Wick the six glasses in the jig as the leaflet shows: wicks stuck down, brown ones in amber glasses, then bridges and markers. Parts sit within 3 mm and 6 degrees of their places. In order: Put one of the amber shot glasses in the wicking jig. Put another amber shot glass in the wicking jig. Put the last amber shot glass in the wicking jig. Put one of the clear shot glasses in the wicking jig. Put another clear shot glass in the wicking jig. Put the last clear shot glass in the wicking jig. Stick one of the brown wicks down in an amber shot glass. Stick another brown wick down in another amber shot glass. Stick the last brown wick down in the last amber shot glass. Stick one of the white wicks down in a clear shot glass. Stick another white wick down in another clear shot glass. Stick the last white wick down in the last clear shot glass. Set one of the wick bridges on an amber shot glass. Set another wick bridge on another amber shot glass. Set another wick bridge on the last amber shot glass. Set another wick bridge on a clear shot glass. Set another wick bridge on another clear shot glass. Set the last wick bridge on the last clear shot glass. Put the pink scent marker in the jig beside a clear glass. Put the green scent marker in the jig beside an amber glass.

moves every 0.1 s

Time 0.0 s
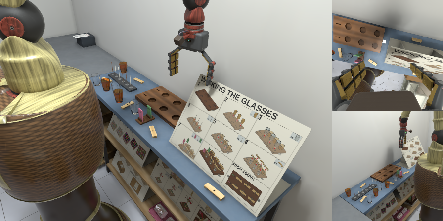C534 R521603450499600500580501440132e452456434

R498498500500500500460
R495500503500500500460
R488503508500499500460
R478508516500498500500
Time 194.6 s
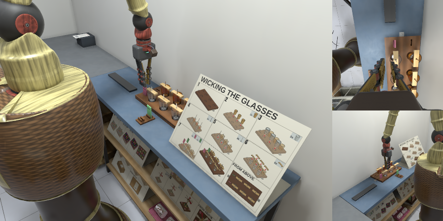C534 R476634502499600500580500560018e444470471

R509503442499501500500
R509505445499502499500
R507509451
R506515466
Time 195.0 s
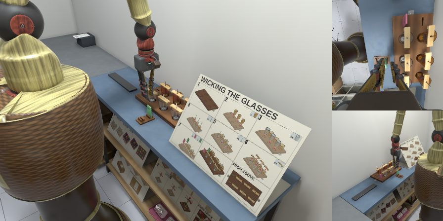C534 R480637481500600500581500558018e449469460

R503520480
R501517492
R500510498
R498503499500500500500
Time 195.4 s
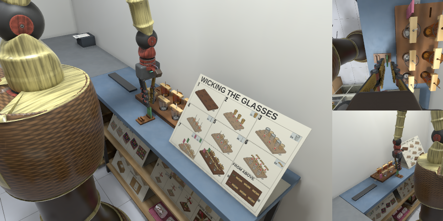C534 R480643478499600499581501558018e454474460

hold
hold
hold
hold
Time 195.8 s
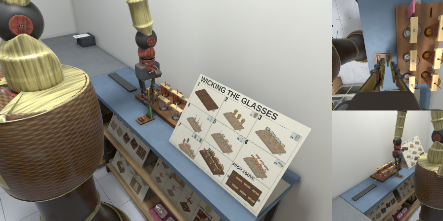C534 R480644478499600500581501558018e454474460

hold
R499499500
R499499500
R499499500
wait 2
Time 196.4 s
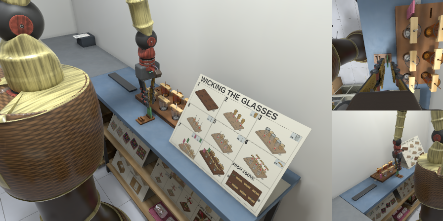C534 R480644478499600500581501558018e454474461

R499505499
R499511499
R499514499
R500513500
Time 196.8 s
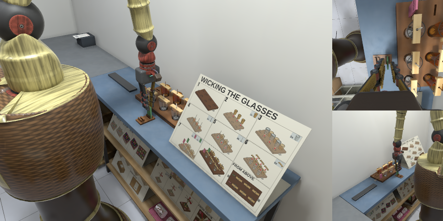C534 R480649478499600499581501558018e457478462

R500509500
R499505499
hold
hold
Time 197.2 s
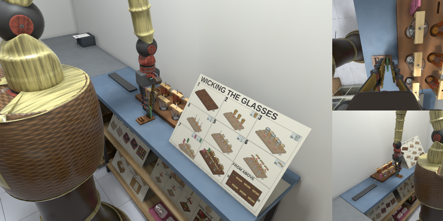C534 R480651478499600500581501558018e458480463

hold
R499499500500500500482
hold
hold
hold
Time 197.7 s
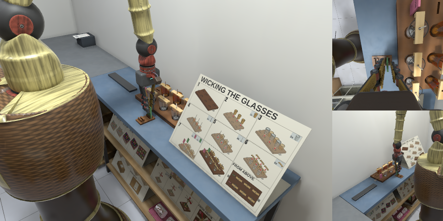C534 R480651478499600500581501558018e458480463

hold
hold
hold
hold
